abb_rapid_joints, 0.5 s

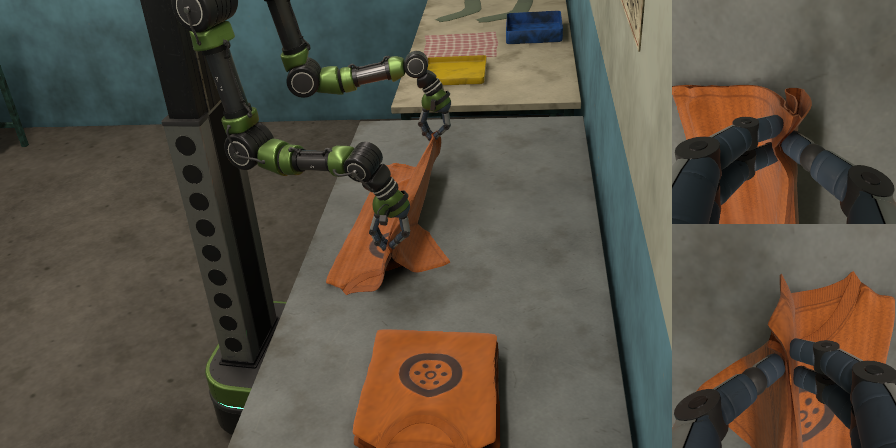R joints 17 2 96 12 -67 159, 505 -330 128, -12 0 -99, -99 -5 12, 2, tips 0 -7 145, 12 11 146, -12 12 146. L joints 11 3 96 11 -67 162, 517 287 130, -12 0 -99, 99 -11 -12, 0, tips 0 6 144, 12 -8 146, -12 -9 146. Torso joints 778. Base. Camera 930 -1916 1202, -28 81 -52, 96 26 -12
T_ROB_R: MoveAbsJ [16.5,2.3,95.9,11.8,-67.1,159.3], vmax, fine, tool0;
T_ROB_R: g_MoveTo 1.7;
T_ROB_R: Set_thumb [0.0,-7.3,145.3];
T_ROB_R: Set_index [11.5,11.1,146.5];
T_ROB_R: Set_middle [-11.5,11.9,146.4];
T_ROB_L: MoveAbsJ [10.7,2.8,95.6,10.7,-66.8,161.9], vmax, fine, tool0;
T_ROB_L: g_MoveTo 0.0;
T_ROB_L: Set_thumb [0.0,6.2,144.2];
T_ROB_L: Set_index [11.5,-8.3,146.1];
T_ROB_L: Set_middle [-11.5,-9.2,145.9];
Set_torso [777.6];
Set_base [0.0,0.0,0.0];

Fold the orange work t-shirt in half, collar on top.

T_ROB_R: MoveAbsJ [18.2,-1.6,108.0,11.0,-78.5,159.7], vmax, fine, tool0;
T_ROB_R: g_MoveTo 0.0;
T_ROB_R: Set_thumb [0.0,17.6,130.7];
T_ROB_R: Set_index [11.5,-8.6,137.7];
T_ROB_R: Set_middle [-11.5,-7.7,137.6];
T_ROB_L: MoveAbsJ [11.6,-1.1,107.6,10.0,-78.5,163.2], vmax, fine, tool0;
T_ROB_L: Set_thumb [0.0,-16.7,130.8];
T_ROB_L: Set_index [11.5,11.1,136.6];
T_ROB_L: Set_middle [-11.5,9.8,136.5];
